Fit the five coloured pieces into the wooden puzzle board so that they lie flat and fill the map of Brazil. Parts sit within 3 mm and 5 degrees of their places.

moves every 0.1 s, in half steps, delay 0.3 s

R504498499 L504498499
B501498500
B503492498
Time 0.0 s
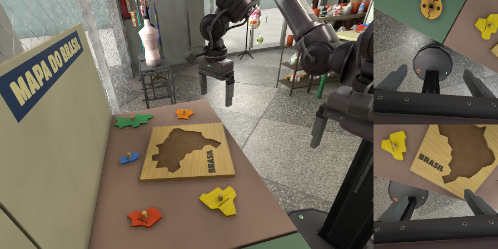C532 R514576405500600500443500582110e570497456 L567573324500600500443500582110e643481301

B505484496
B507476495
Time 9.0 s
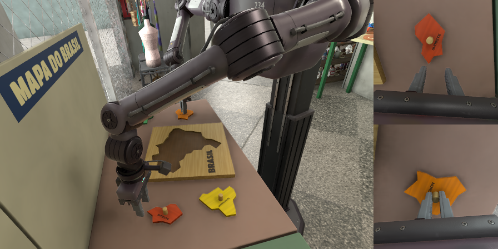C532 R481636493500600501455500589013e496515546 L455627343500600500485500401036e521520339

R504488499 L508498500
R504476497500498500500 L515498501
R502456489500492500500 L523496501
R500438480500482500500 L533496503
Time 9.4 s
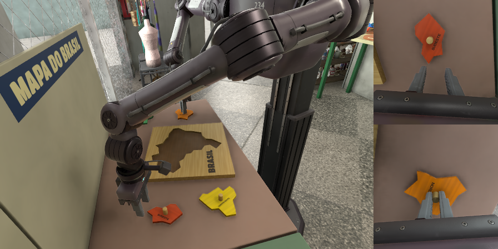C532 R481636493500600501455500589012e496515546 L455627343500600500485500401036e521520339

R498442460500464500500 L542498504
R496458442500448500500 L546500505
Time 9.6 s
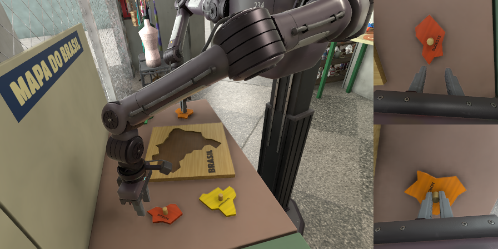C532 R481634493500600501454500589012e496513546 L456627343500600500485500401036e522520338

R492476424500432500500 L542504505
R490490414500422500500 L534506505
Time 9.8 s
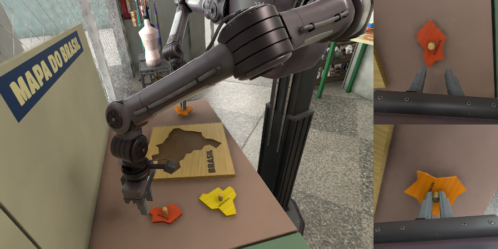C532 R480627491500600500449500586012e496509546 L459626343500600499485499401036e524519335

R492498424500432500500e479640457 L521506504
R496500442500450500500e465574452 L512502499
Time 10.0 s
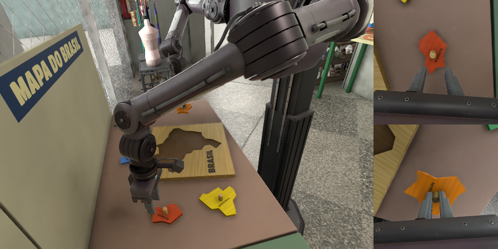C532 R480622485500600500433500574012e495514546 L464626344500600500485500401036e527518331

R498500451500456500500e456528456 L508502500
R498498451500456502500e448506456 L508500500
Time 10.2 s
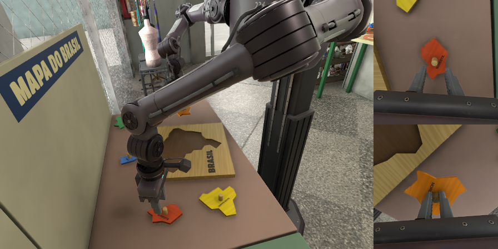C532 R479621475500600500414500551012e494530544 L468627344500600499485499401036e529517329

R496498444500450502500e441502445
R493498436500442500500e437500435
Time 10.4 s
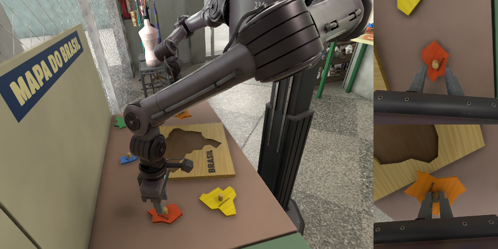C532 R478621469500600500406500533012e491539539 L468628344500600500485500401036e530517328

R494502432500440500500e441502431
R494516432500442500500e446502430
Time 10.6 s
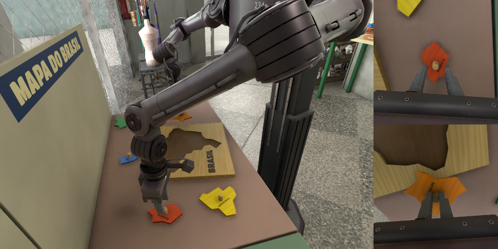C532 R477622463500600500401500517012e485540534 L469628345500600500485500401036e530518328

R496526440500448500500e455498434
R497524458498462500500e469492451
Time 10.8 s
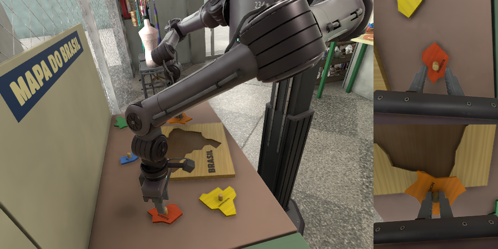C532 R476622456500600500400500495012e479540528 L469628345500600500485500401036e530517328

R499516476498478500500e482492471
R502508491
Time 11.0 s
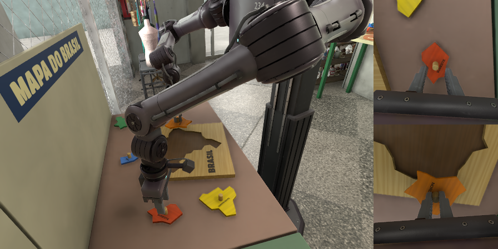C532 R476623449500600501404500473012e473540520 L469628344500600500485500401036e530518328

hold
R502498502
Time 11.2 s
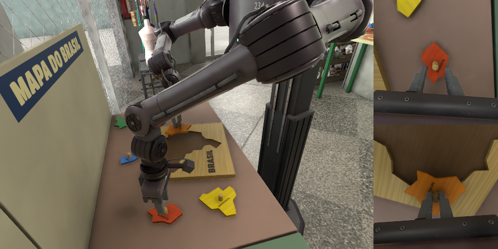C532 R475627444500600501409500458012e469539514 L469628344500600500485500401036e530517328

R502498500500500502500
hold
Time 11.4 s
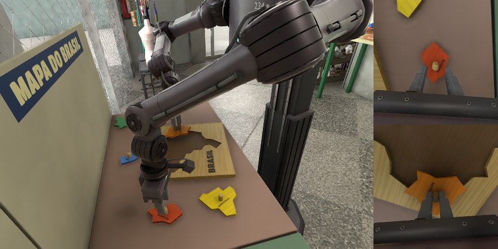C532 R475628443500600500411500454012e468539513 L469628344500600500485500401036e530517328

R502498500
hold
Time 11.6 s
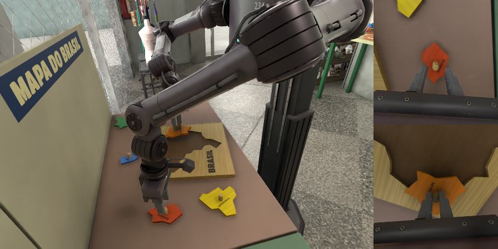C532 R475628443500600500411500454012e468539513 L469628344500600500485500401036e530517328

hold
R502502500 L504504499
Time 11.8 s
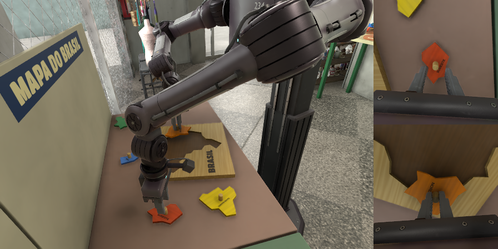C532 R475628443499600500411499454012e468539513 L469628344500600500485500401036e530517328

R502506500e495494497 L504510499
R502512500e494494493 L502512500
R500514500e494494493 L502512502
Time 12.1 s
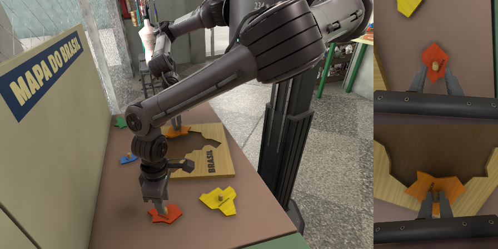C532 R475628443499600500411499454012e468539513 L469628344500600500485500401036e530518328

R502516500 L502520502502500502500
R502514502 L502530502502500502464
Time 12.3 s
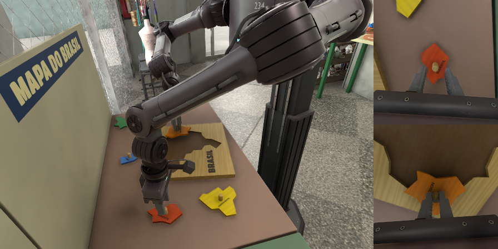C532 R475629443499600500411499454012e468539512 L469629344500600500485500401036e530518328

R502510502 L504526499500500500500
R502506500500500500524 L502514502
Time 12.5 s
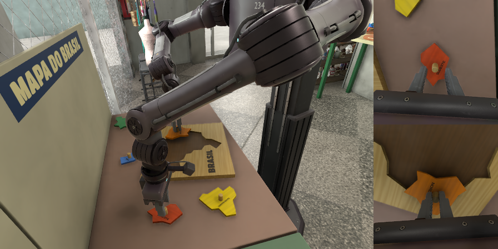C532 R474630443499600500411499454012e468538512 L469631344500600500485500401036e529519328

R502504500 L502506502
hold
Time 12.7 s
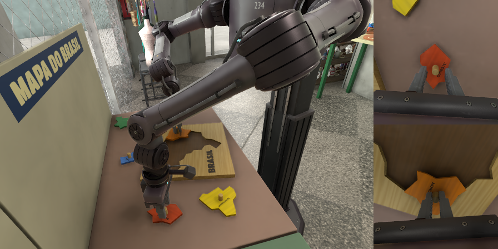C532 R475632443499600500411499454012e468538512 L469634344500600501485501401036e529521329

R502500500
hold
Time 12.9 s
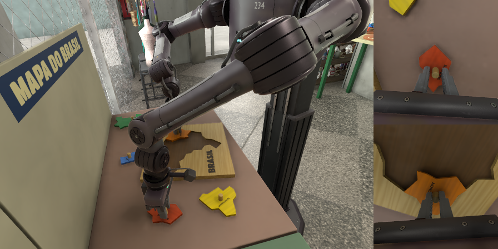C532 R474633443499600500411500454012e468539511 L469636345500600500485500401016e529523329

hold
hold
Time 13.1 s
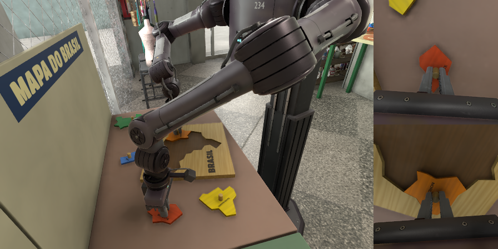C532 R474634443499600500411499454019e468539511 L469636345500600500485500401012e529523329

R502494502 L504494499
R502486502 L504484499
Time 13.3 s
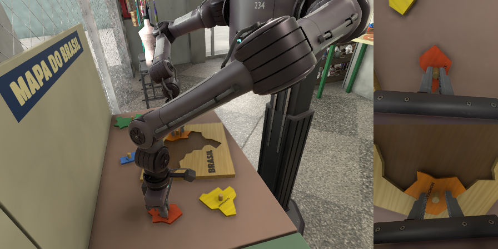C532 R474634443499600500411499454036e468539511 L469636345500600500485500401011e529523329

R498476502 L504462507500494500500
R493466506500498500500 L508444519500488500500
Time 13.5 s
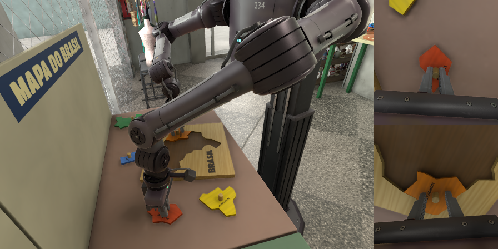C532 R474634443499600500411500454036e468539511 L469636345500600500485500401011e529523329

R481468514500494500500 L515442542500474500500
R467476525500492500500 L522450565500458500500
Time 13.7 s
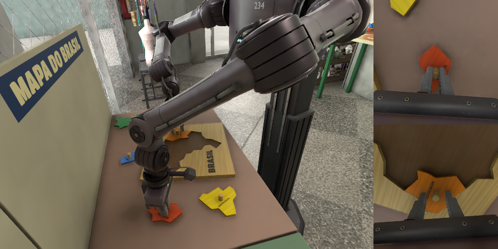C532 R474632443499600500411500454036e468539512 L469634345500600500485500401011e529522329

R447488538500490500500 L527468590500442500500
R432496547500486500500 L534486611500428500500
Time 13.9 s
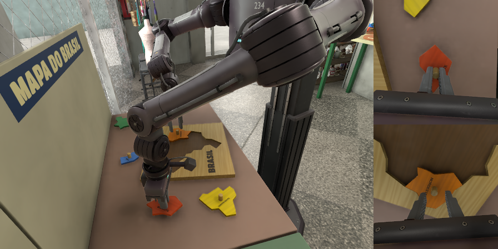C532 R473628444499600500412499453036e468537513 L470627347500600500492500400011e530519327

R422498555500484500500 L538496621500422498500e475528528
R412498559500484500500 L538498623500420500500e465530540
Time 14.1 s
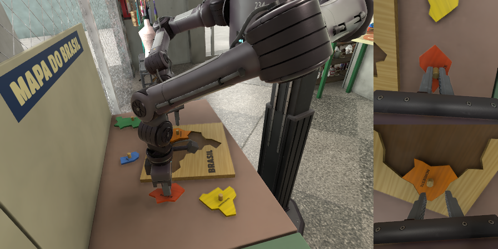C532 R468626447499600500413500450036e469535516 L473622356499600500510500401011e531517326

R411498562500482500500 L538500625500418500500
R413500561500482500500 L538500625500418500500e461524555
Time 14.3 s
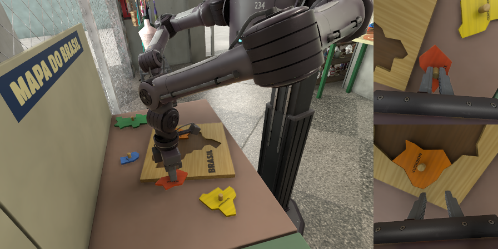C532 R460626453500600500416500445036e471533520 L476622369499600500538500407011e530519327

R412498559500482500500 L540498622500418500500e455514569
R410498560500482502500 L540498622502418500500e453504579
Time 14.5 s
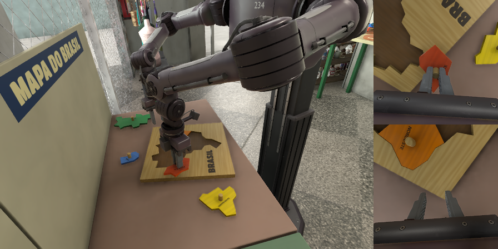C532 R450626459500600500420500440036e472530523 L480622382499600500564500423011e527522331

R414500559500482502500 L538500623502420500500e455496587
R420500556500484500500 L537500619500420500500e459494596
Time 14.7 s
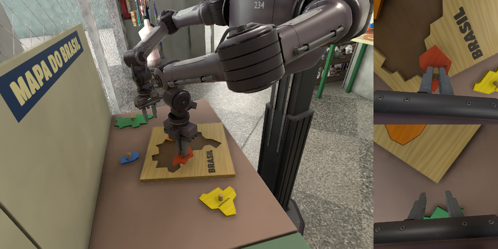C532 R440626466500600500424500435036e473529525 L484622396499600499584500446011e523525337

R432502545500486500500 L536510605500428500500e470506590
R446506536502488502500 L531524588500440500500e483530577
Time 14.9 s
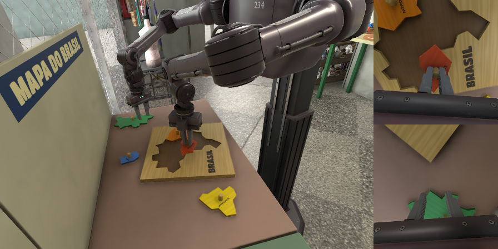C532 R430626473500600500429500430036e473528525 L488622410500600500597500474011e518526345

R462504524502492502500 L521528563502456500500e493534555
R477500515500496502500 L514522538502472500500
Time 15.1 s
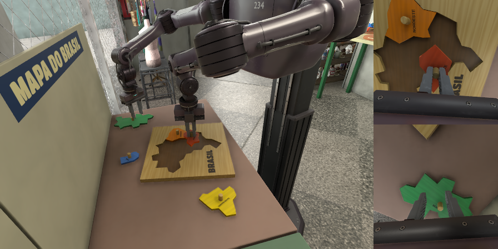C532 R421627479501600499433500426036e472528524 L492622423500600499600500503011e513525356

R491498506 L510514516500486500500
L505504505
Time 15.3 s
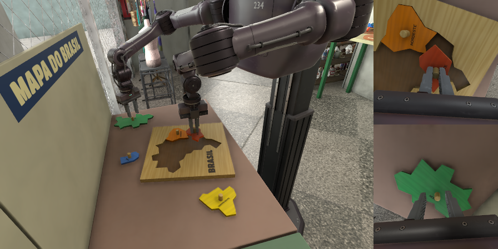C532 R415628483501600500436501423036e471528522 L495625432500600499597500523011e511528365

hold
L502498500500500502500
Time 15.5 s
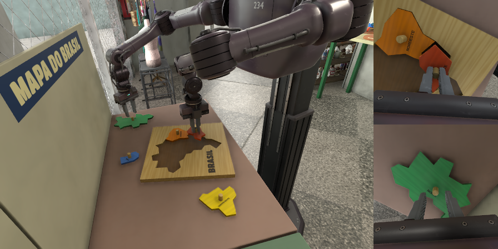C532 R413628484500600500437500422036e470529520 L496628435501600500595500531011e511531369

hold
hold
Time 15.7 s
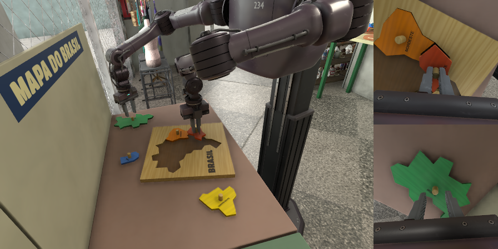C532 R413628484500600500437500422036e470529520 L496628436500600499595500532011e511531370

hold
hold
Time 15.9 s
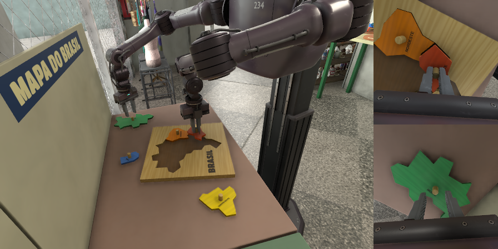C532 R413628484500600500437500422036e470529520 L496628436500600499595500532011e511531370

R506498499500498500500 L504498497
hold
L502500498
hold
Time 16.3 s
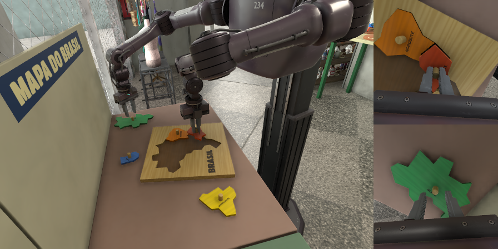C532 R413628484500600500437500422036e470529520 L496628436500600499595500532011e511531370

hold
R502504500 L504502501
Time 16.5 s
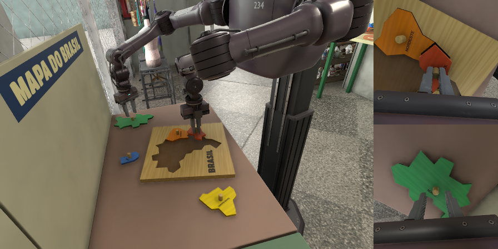C532 R413628484500600500438500422036e470529521 L496628436500600499595500532011e511531369

R502510500 L504508501500498500500
R502512500 L502512502
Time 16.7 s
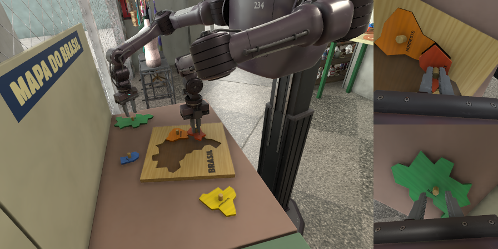C532 R413628484500600500438500422036e470529521 L495628435500600499595500532011e511532369

R502512500 L502516500
R504522499500500502500 L502516498
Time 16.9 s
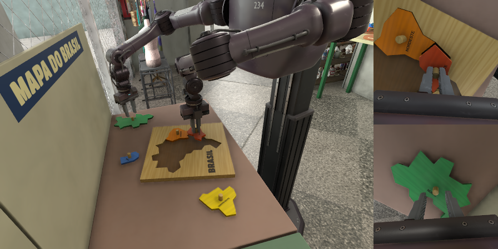C532 R413628484500600500438500422036e470529520 L496628436500600499595500532011e511532369

R504528499500500502464 L504512497
R504522499 L504508499
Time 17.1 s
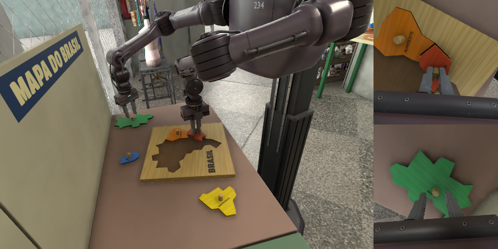C532 R413630484500600500438500422036e470529520 L496630436500600499594500533011e511533370

R502512500 L502506500500500500524
L502504500
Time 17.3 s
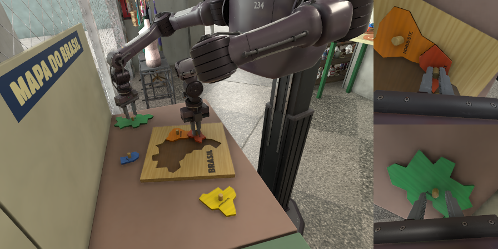C532 R413632484500600500438500422036e470530519 L496632436500600499594500533011e511534370

hold
hold
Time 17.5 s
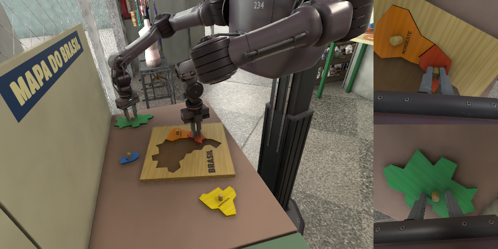C532 R413635484500600500438500422031e469532518 L496633436500600499594500533011e511534370

hold
hold
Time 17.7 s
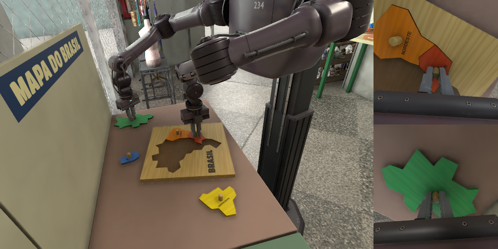C532 R413636484500600500438500422013e469532518 L496634436500600499594500533011e511535371

R504496499
R504486499 L505492495
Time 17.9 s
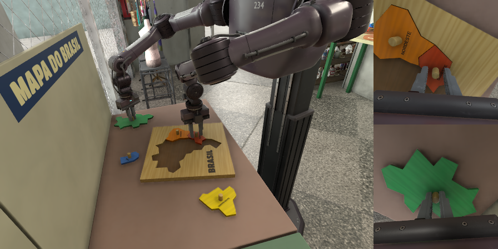C532 R413636484500600500438500422013e469532518 L496634436500600499594500533035e511535371

R504472497500502500500 L505484487
R511450485500508500500 L508474470
